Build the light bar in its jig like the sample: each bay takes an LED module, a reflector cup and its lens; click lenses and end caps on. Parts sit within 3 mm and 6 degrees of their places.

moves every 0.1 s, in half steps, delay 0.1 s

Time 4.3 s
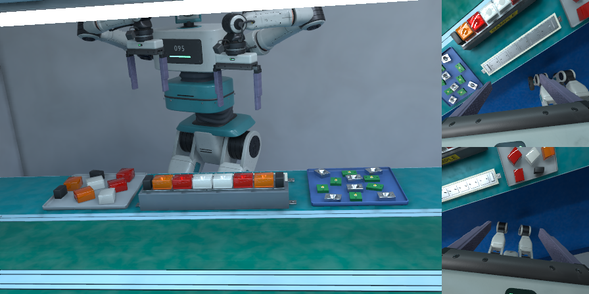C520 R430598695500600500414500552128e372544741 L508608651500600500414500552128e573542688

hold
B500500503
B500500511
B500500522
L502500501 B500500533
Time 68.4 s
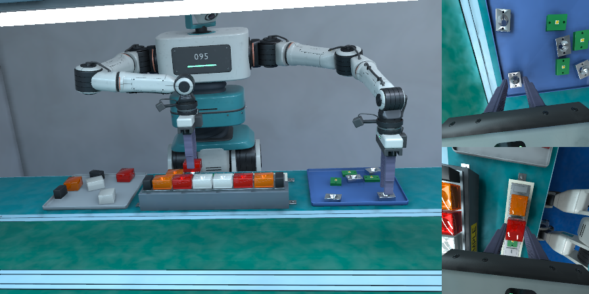C520 R466650637500600500511500599045e392574641 L608658582500600500511500599041e598577656

R500508500 L500508500
R497518501 L498518499
R497526501 L499524497
R500530500 L501526498
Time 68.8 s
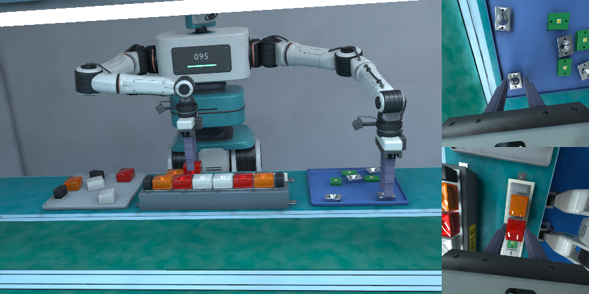C520 R466654637500600500511500599045e392576641 L608662582500600500511500599041e598578655

R501526498 L500518500
R500522500 L497508501500500500460
R500518500
R500516500 L500500500
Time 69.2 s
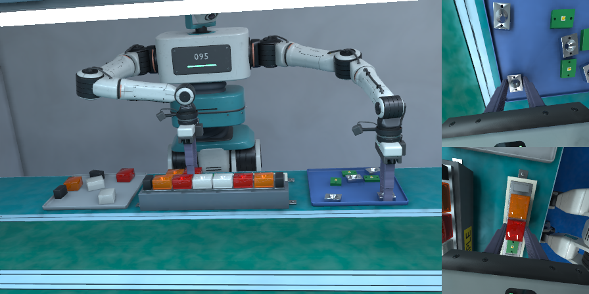C520 R466659637500600500511500599045e392579641 L608664582500600500511500599041e597579655

R500516500
R500522500
hold
hold
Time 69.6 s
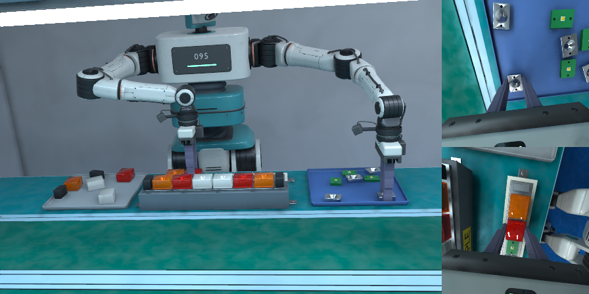C520 R466659637500600500511500599045e392579641 L608664582500600499511501599033e597579655

R500512500
R500506500500500500510
R500504500500498500508
hold
R500504500500500500500
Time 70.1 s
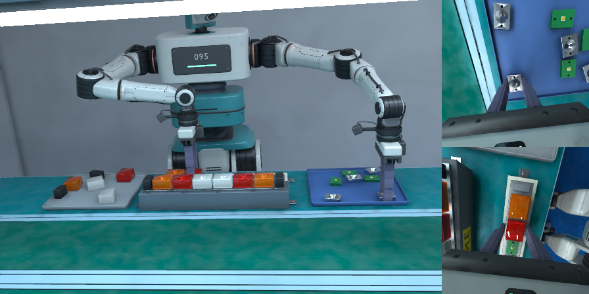C520 R466660637500600500510500599055e392579641 L608664582500600500511500599033e597579655

R500500500
hold
hold
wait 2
R500478500 L500480500
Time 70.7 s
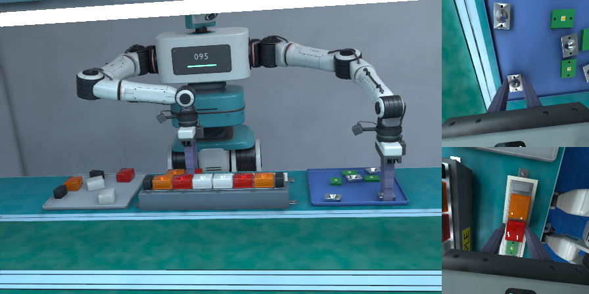C520 R466660637500600500511500599053e392579641 L608664582500600500511501599033e597579655

R494460500 L497462503
R467462502500494500500 L474462516
R435474500500488500500e436474526 L447474530
R411484501500484500500e458486520 L425480543e530478538
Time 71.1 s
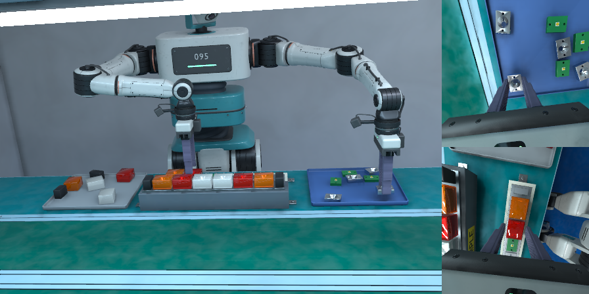C520 R461653637500600500508500600053e384574644 L604658584500600499511501599033e602576660

R398492502500484500503 L412486549
R389496503501484498500 L407490549
R387498502500484500500 L405490548
R392500500502482501500 L406492546
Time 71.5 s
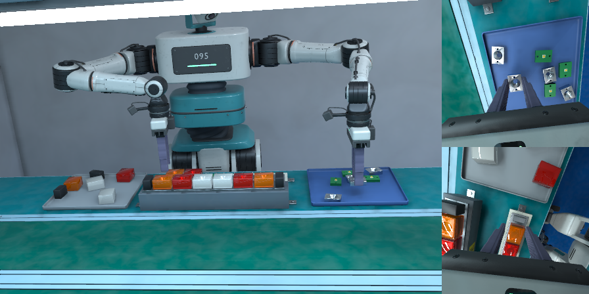C520 R438651638500600499495501600054e363573660 L584654595501600499511501599033e606573667

R392500500502482501500e431492587 L404494546e500500504
R392500502499484502500 L402496545e494492493
R392502502499484502500 L403496543e488488482
R392504502501484503500 L403496543
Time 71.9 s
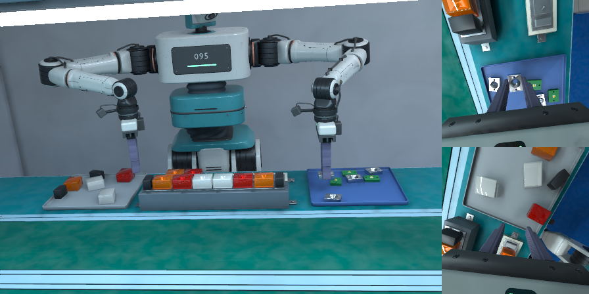C520 R417651638501600500484501599056e352572675 L566653604501600499511501599033e606572667

R394506501501484503500 L403496543
R405506501499484502500 L404496541
R418508501499484502500 L403496539
R437512501499486502500 L403498539
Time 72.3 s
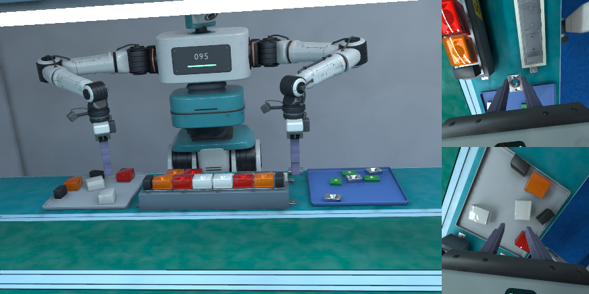C520 R392652638500600500470501595056e344574697 L542652615501600499511501599033e600571658

R457514500502490501500 L403498539e452494448
R478510500502494501500 L402500536e444492445
L402500534
L400500533
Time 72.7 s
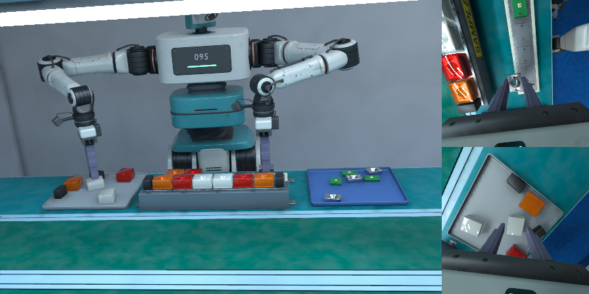C520 R384654638500600500464500593056e343574701 L520652623501600500511500599033e588571646

L400500533
L400502533
L402502530e409500457
L410504525
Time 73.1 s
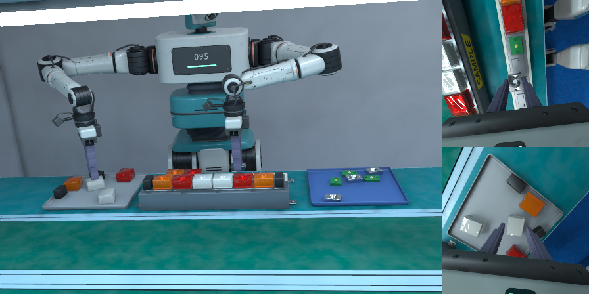C520 R384654638500600500464500593056e343574700 L501652630501600500511500599033e574572637

L423506521
L442510516
L461512510
L479508504
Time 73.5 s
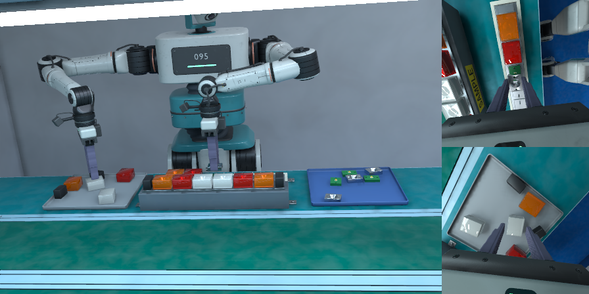C520 R384654638500600500464500593056e343574700 L482654635501600500511500599033e555573631

hold
hold
hold
L502502501
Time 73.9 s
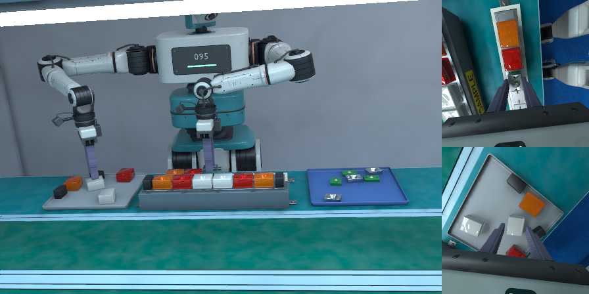C520 R384654638500600500464500593056e343574700 L481654635500600500511500599033e555574631

L502506501
L500508500
L500510500
L500510500
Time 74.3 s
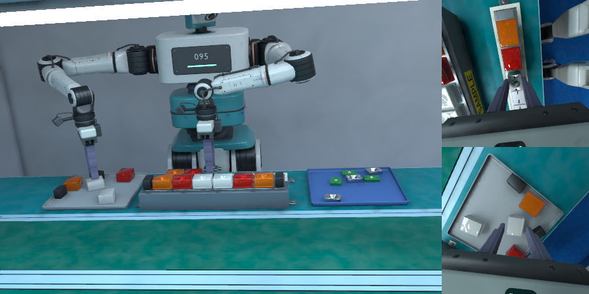C520 R384654638500600500464500593056e343574700 L481656635500600500511500599033e555575631

L500510500
L500510500
L500510500
L500508500
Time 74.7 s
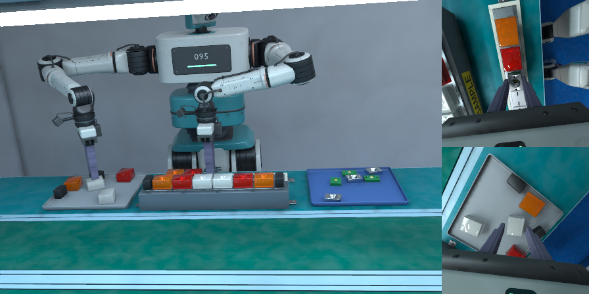C520 R384654638500600500464500593056e343574700 L481658635500600500511500599033e555576631

L500506500
L500504500500500500510
L501502498500500500508
hold
hold
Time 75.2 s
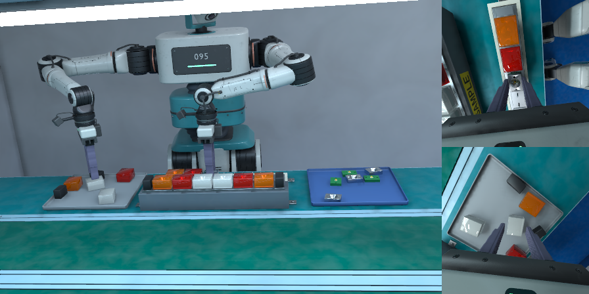C520 R384654638500600500464500593056e343574700 L481659635500600500511500599033e555576631

L500502500
hold
hold
hold
hold
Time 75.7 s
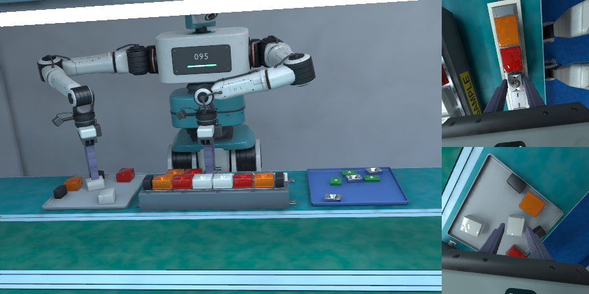C520 R384654638500600500464500593056e343574700 L481659635500600500511500599041e555577631

hold
L500480500
L504462500500498500500
L528464494500484500500e534470507
L559474487500470500500e561480516
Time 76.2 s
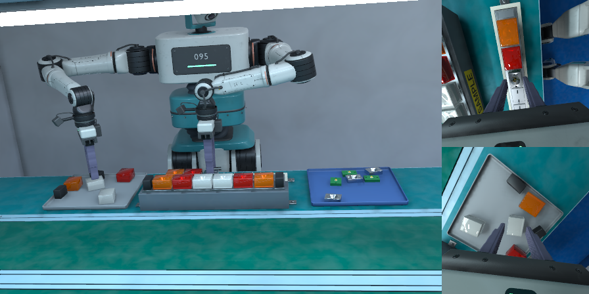C520 R384654638500600500464500593056e343574700 L484653635500600499506501600041e558573631

L583486481500464500500e582490526
L596494480501462498500e594494535
L599496479501460498500e589496542
L599500479500460500500e588496550
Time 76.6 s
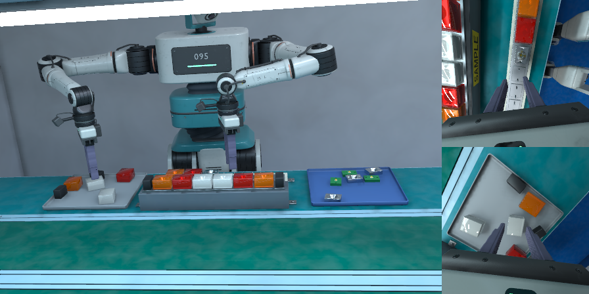C520 R384654638500600500464500593056e343574700 L504651630500600499476501597041e577571639

L601502480500462500500
L601502478501462498500
L601504478501460498500
L601504480501460498500
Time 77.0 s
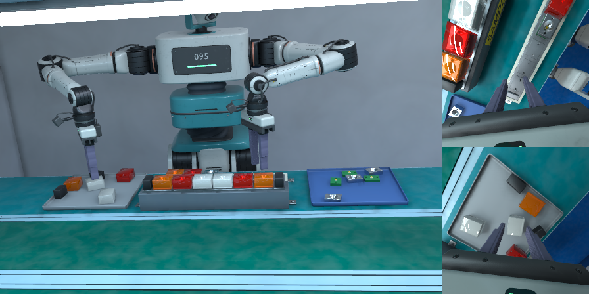C520 R384654638500600500464500593056e343574700 L526652625500600499448500586041e595572653

L601506480501462498500
L600506477501462498500e543500558
L600508477500460500500e539500559
L599508479500460500500e533504556
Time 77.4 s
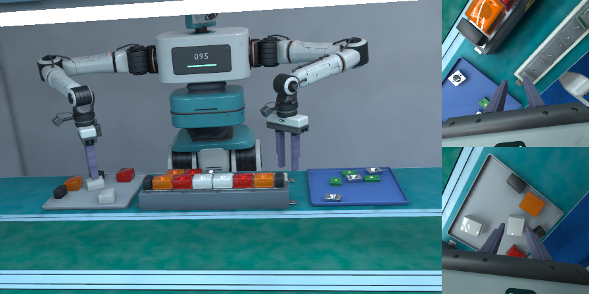C520 R384654638500600500464500593056e343574700 L548653620500600500425500566041e606572667

L599510479501460498500e527504550
L597512478499460497500e520502542
L587514481499462497500
L575514485500462500500
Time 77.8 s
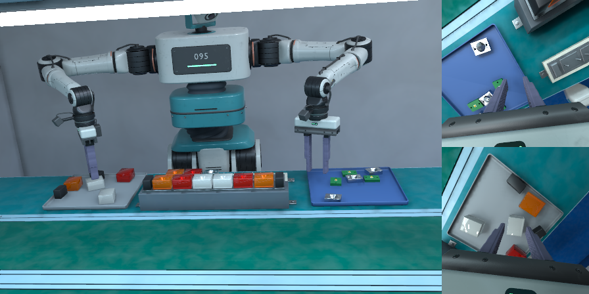C520 R384654638500600500464500593056e343574700 L570656616500600500408500540041e611573676

L556514488500468500500
L538514491499476497500
L519510495499486497500
L507504499
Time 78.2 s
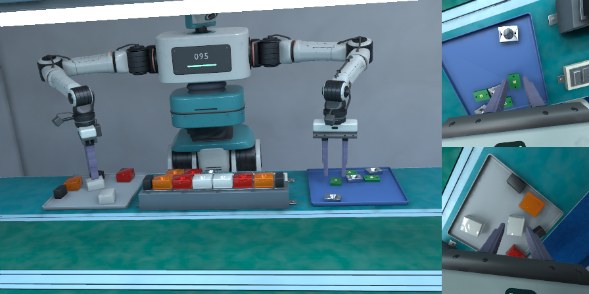C520 R384654638500600500464500593056e343574700 L579658614500600500402500522041e612574679

hold
hold
L498508499
L498518499
